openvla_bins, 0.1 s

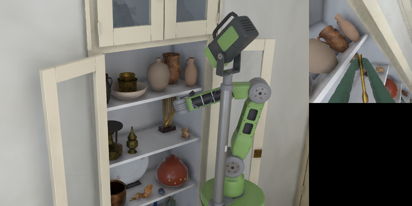R 158 -3 2163, 6 -6 100, 82 57 -1, 14. Camera 1057, 1 -94 -35

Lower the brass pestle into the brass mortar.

126 116 116 126 116 137 1
